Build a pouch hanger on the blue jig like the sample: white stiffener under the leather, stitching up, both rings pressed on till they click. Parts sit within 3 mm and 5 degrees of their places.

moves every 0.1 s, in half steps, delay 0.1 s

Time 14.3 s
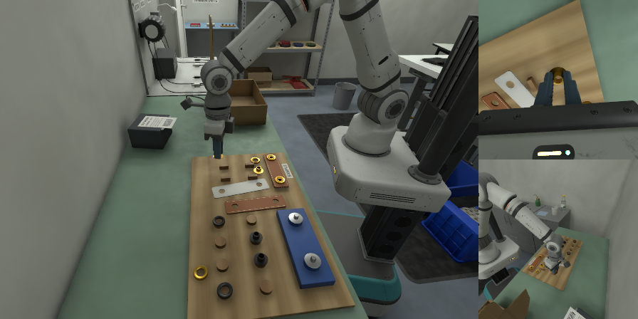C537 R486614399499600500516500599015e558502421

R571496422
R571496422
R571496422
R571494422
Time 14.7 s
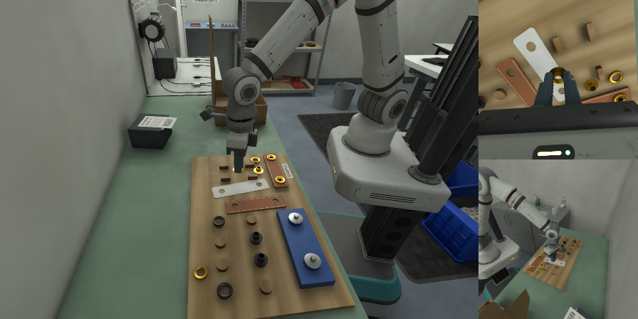C537 R501613382499600500515500599015e566498415

R569494422
R569496422
R571496422
R571496422
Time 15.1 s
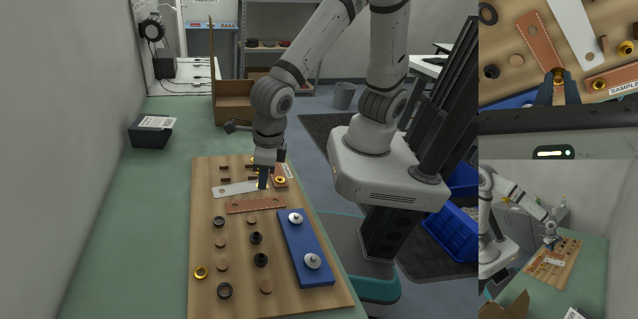C537 R516612365499600500516500599015e574496409

R564498427
R557502436
R540508457
R520512476
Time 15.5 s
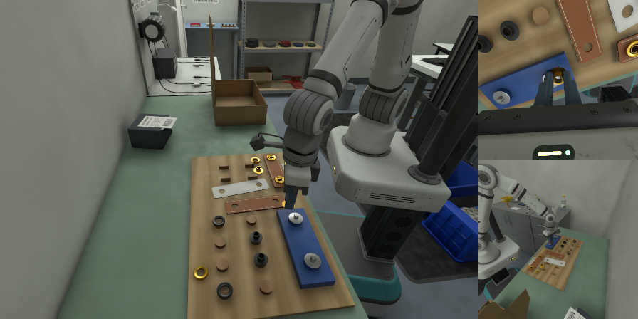C537 R530612350500600500516500599015e579496403

R507510491
hold
hold
hold
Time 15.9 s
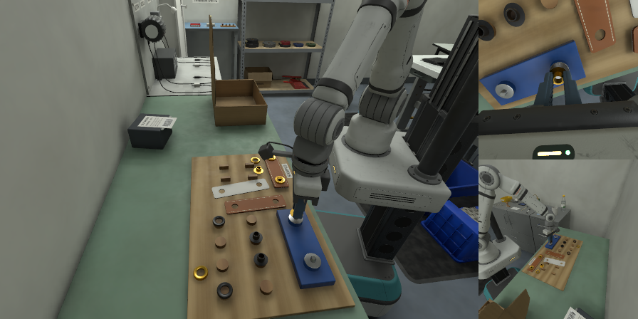C537 R533614346500600500516500599015e580497401

R499504503
R502510504
R501516502
R500518500
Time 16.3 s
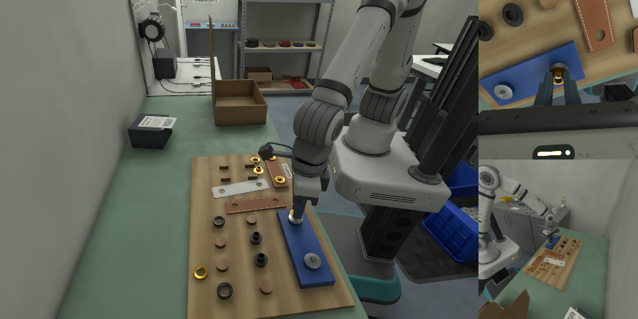C537 R533615347500600500515500599015e579497401

R500514500
R500508500500500500510
R500502500500500500509
hold
